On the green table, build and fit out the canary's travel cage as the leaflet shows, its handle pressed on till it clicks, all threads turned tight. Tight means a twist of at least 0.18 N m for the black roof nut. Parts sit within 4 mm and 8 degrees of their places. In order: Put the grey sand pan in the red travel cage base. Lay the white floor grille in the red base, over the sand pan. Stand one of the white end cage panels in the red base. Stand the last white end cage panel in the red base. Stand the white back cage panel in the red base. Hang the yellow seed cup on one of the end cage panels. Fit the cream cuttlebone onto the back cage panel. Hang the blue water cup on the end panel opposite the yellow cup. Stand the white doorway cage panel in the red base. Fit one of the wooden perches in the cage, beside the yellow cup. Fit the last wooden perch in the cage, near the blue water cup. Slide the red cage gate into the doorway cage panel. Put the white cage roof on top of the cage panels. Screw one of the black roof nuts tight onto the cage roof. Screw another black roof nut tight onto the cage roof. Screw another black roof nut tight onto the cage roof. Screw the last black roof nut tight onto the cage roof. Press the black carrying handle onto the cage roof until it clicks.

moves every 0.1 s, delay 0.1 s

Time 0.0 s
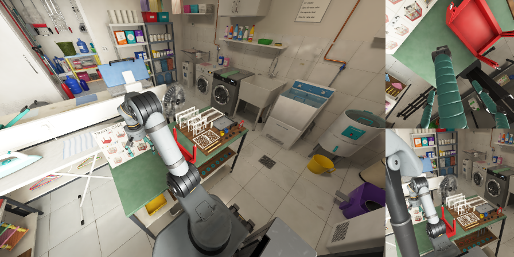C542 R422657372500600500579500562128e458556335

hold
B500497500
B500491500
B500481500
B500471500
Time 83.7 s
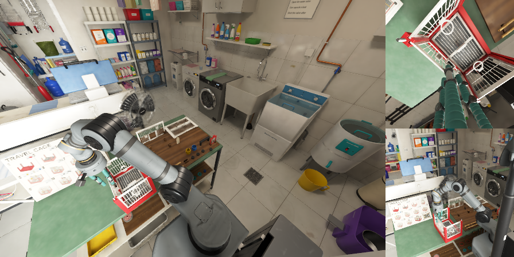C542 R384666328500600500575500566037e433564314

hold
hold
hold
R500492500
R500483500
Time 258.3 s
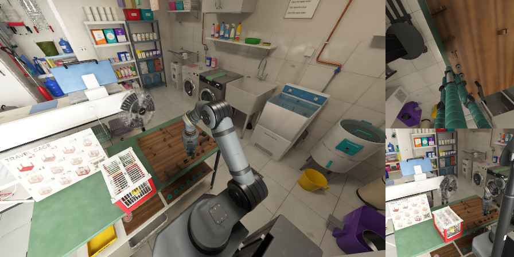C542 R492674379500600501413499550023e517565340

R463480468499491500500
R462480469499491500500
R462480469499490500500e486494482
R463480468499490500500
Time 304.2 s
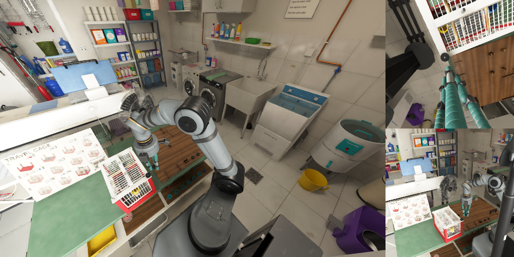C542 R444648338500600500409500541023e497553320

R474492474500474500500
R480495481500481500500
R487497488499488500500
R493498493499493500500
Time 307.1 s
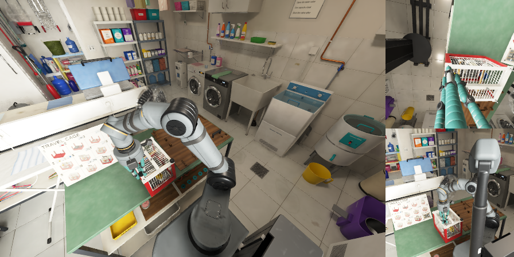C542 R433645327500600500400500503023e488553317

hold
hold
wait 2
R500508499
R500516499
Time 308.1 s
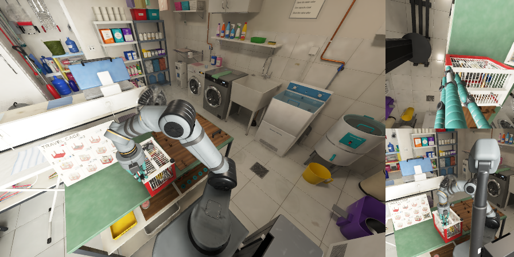C542 R433652327500600500400500503023e486555317

R500502500
hold
hold
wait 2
R501503500
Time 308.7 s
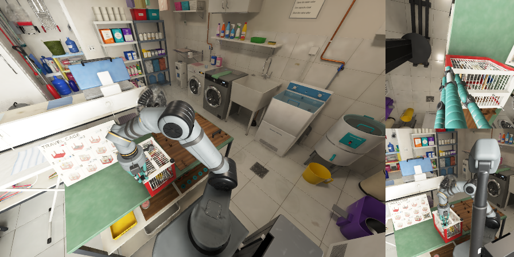C542 R433654327500600500400500503023e486555317

R501506500
R501507500
R500505500
hold
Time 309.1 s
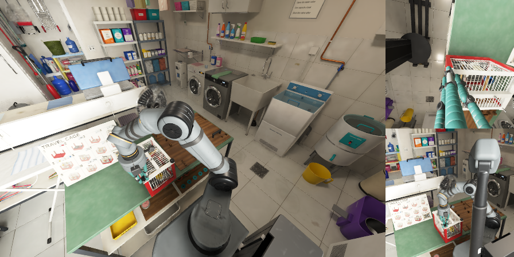C542 R434656327500600500400500503023e485556317

hold
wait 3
R500503500
R500506500
R500506500
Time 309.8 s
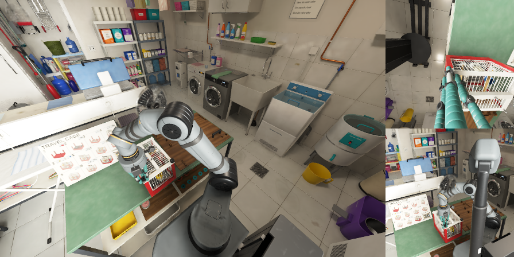C542 R433657327500600500400500503023e485556317

R500504500
hold
hold
R501502500500523500500
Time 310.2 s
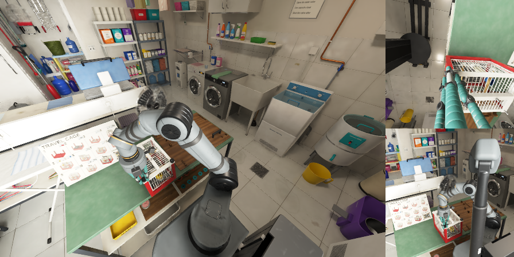C542 R433658327500600500400500503023e484557318

R501502500500546500500
R500502500500554500500
R500502500500555500500e502506498
R500502500500556500500
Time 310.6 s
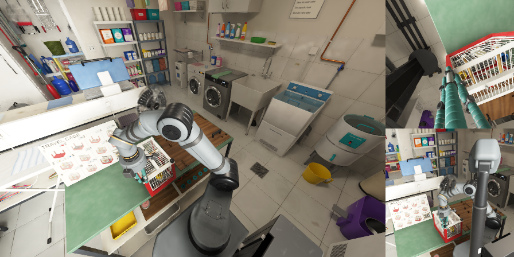C542 R433658327500600500421500562023e485557317

R500502500500556500500
R500502500500556500500
R500502499500555500500
R500502499500555500500e502507497
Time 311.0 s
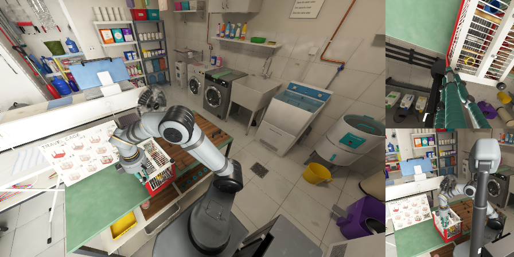C542 R433658327500600500492500600023e486559317

R500502499500556500500
R500502499500556500500
R500502500500555500500
R500501500500555500500
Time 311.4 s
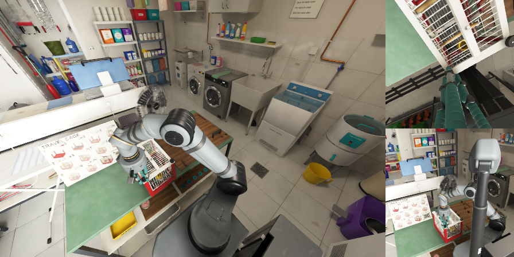C542 R433658327500600500568500573023e486561316

R499501500500555500500e501508497
R499501500500555500500
R499501500500555500500
R499501500500555500500
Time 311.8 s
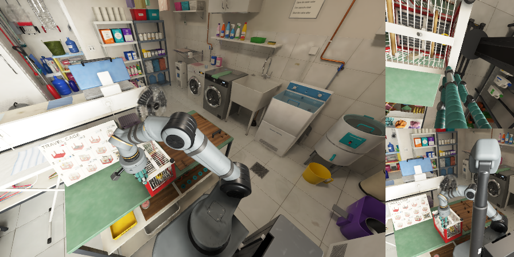C542 R433658327500600500600500500023e487563315

R499501500500555500500
R499501500500555500500
R500501500500555500500e499501500
R500501500500554500500
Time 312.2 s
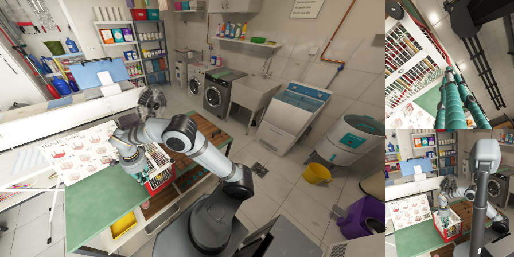C542 R433658327500600500567500426023e487565314

R500501500500555500500
R500501500500555500500
R500501500500551500500
R500501500500532500500
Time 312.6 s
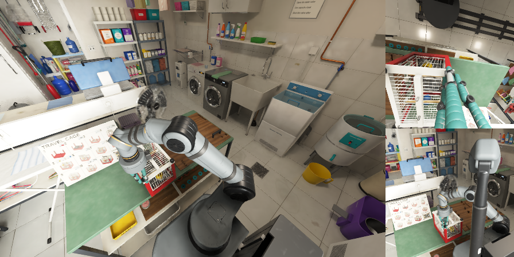C542 R433658327500600500492500400023e488566314

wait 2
R500501500500500500500
hold
R500501500500500500510
R500501500500499500508
hold
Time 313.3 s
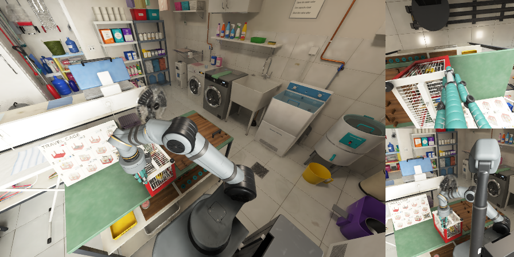C542 R433658327500600500473500404023e488566313

hold
hold
hold
hold
hold
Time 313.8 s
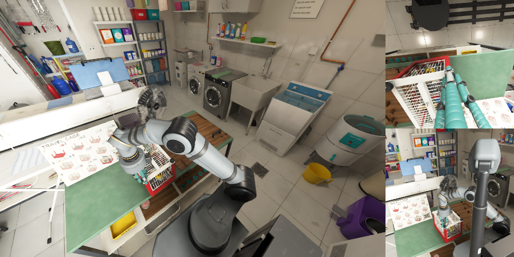C542 R433658327500600500473500404028e488566313

R500500500500496500500
R500500500500477500500
R500500500500456500500
R500500501500446500500
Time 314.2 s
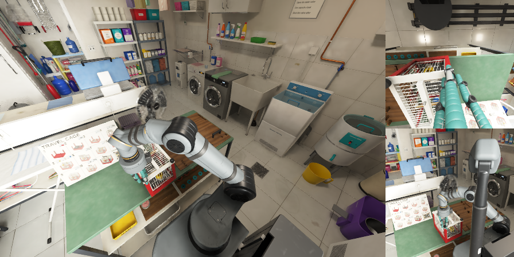C542 R433658327500600500488500401031e488566314

R500500501499445500500
R500500500499444500500
R500500499500444500500
R500500500500445500500
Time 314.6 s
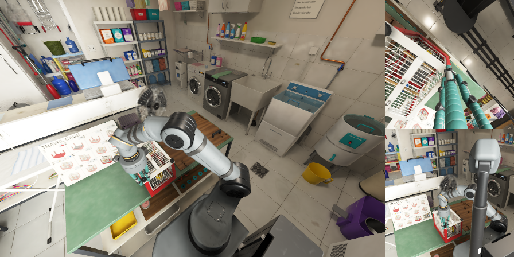C542 R434658327500600500564500424031e487563315

R500499500500445500500e499498501
R500499500500444500500
R500500500500444500500
R500501500500445500500
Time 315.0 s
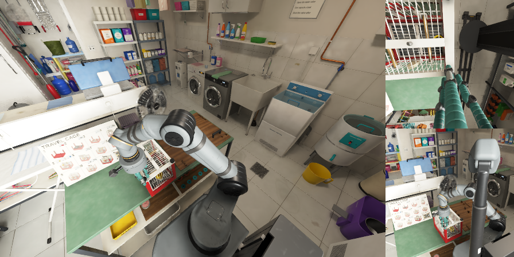C542 R434658327500600500600500497031e486561316

R500500500500445500500
R500500500500444500500
R500500500500444500500
R500500500500445499500e497499501
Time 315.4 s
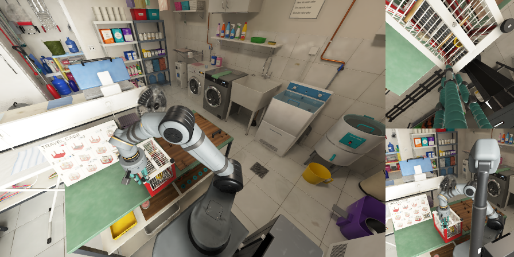C542 R434658327500600500569500572031e486558317

R500500500500445499500
R500500500500444500500
R500500500500444500500
R500500500500444500500
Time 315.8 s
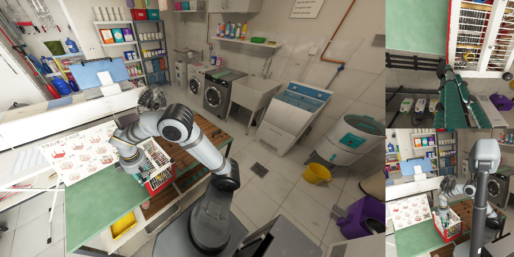C542 R434658327500600500493500600031e485557317

R500500500500445499500e499500500
R500500500500445500500
R500500500500444500500
R500500500500444500500
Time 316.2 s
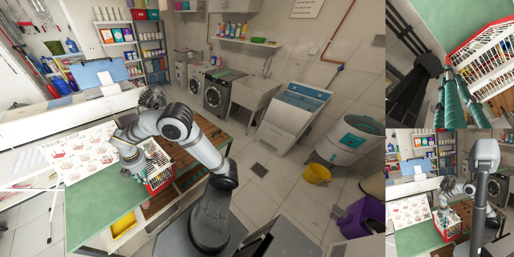C542 R434658327500600500421500562031e485556317

R499500501500445499500
R500500500500444499500
R500500499500444500500
R500500500500444501500
